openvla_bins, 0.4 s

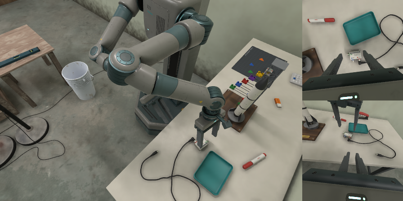R 87 94 845, 54 82 18, -72 56 -40, 23. L 263 181 779, 15 73 67, -82 46 -33, 84. Camera 1612, 0 -57 -82

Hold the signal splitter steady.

128 128 128 128 128 128 46 126 144 144 128 128 128 167
